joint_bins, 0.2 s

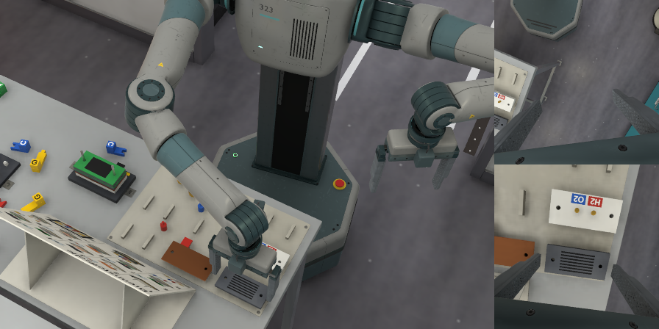R joints 91 -1 -99 61 -85 83 -109, 690 77 897, 0 0 -100, 17 99 0, 128. L joints 130 66 -110 124 111 -95 79, 449 361 1092, 0 0 -100, -39 92 0, 128. Torso joints 678. Base. Camera 1326 264 2279, -56 -17 -81, -31 95 2

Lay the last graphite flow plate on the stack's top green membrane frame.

125 128 127 128 126 126 128 255 128 128 128 128 128 128 128 255 128 128 128 128
